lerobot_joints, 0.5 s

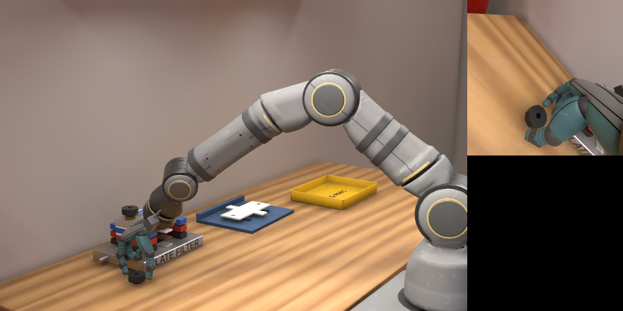R joints -17 41 3 86 -27 22 39, 597 173 821, -5 2 -100, 100 5 -5, 30, tips 13 10 104, 12 68 105, 5 37 61. Torso joints 476. Base. Camera -313 1111 1337, 57 -79 -22, -81 -59 0
{"j1.pos": -16.6, "j2.pos": 40.9, "j3.pos": 3.1, "j4.pos": 86.0, "j5.pos": -27.3, "j6.pos": 21.7, "j7.pos": 38.9, "grip.pos": 37, "thumb_x.pos": 12.5, "thumb_y.pos": 10.3, "thumb_z.pos": 104.2, "index_x.pos": 12.4, "index_y.pos": 68.1, "index_z.pos": 105.0, "middle_x.pos": 5.5, "middle_y.pos": 36.9, "middle_z.pos": 60.9, "t1.pos": 475.5, "forward.pos": 0.0, "left.pos": 0.0, "turn_left.pos": 0.0}

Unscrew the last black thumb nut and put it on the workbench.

{"j1.pos": -16.4, "j2.pos": 36.6, "j3.pos": 2.6, "j4.pos": 76.0, "j5.pos": -24.5, "j6.pos": 37.4, "j7.pos": 40.4, "grip.pos": 39, "thumb_x.pos": 12.6, "thumb_y.pos": 8.9, "thumb_z.pos": 104.2, "index_x.pos": 12.4, "index_y.pos": 69.0, "index_z.pos": 105.0, "middle_x.pos": 5.5, "middle_y.pos": 36.8, "middle_z.pos": 62.4, "t1.pos": 475.5, "forward.pos": 0.0, "left.pos": -0.1, "turn_left.pos": 0.0}
